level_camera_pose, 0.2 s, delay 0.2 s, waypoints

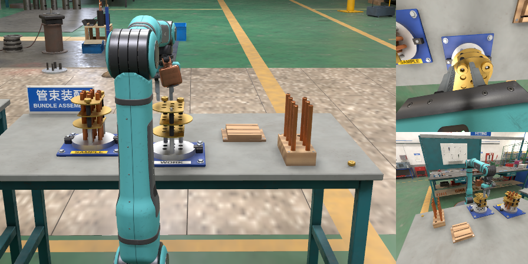R -119 476 1801, 1 100 0, 98 -1 17, 35. Base. Camera 680, 0 32 95, 100 0 0
R470619700501600500598499517035 B500500500

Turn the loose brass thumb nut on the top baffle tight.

R470619700501600499576500564033
